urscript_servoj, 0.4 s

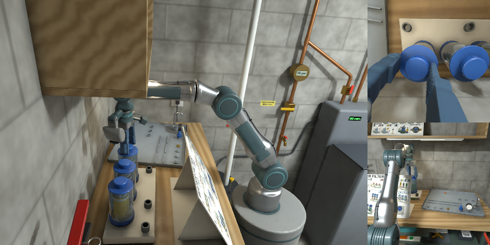R joints -31 32 57 0 90 18, 568 324 192, 0 0 -100, -22 97 0, 53. Torso joints 32. Base. Camera 51 1014 720, 34 -84 -42, -91 -40 7
servoj([-0.5435, 0.5611, 1.0031, -0.0035, 1.5761, 0.3187])
rq_move(104)
set_torso([0.032])
set_base([0.000, 0.000, 0.0000])

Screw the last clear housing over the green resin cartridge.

servoj([-0.5507, 0.5125, 1.0761, -0.0029, 1.5469, -0.2566])
set_base([0.000, 0.000, -0.0006])
